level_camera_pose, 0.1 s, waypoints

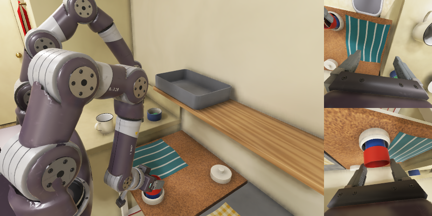R -34 590 546, 40 69 60, -83 0 56, 67. L -122 442 789, 0 100 0, -53 0 85, 94. Base. Camera 1473, 0 46 89, 100 0 0
R492647386540569560417500556067 L470610447500600500447500585094 B500500500

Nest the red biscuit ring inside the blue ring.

R492651386540569560417500556064
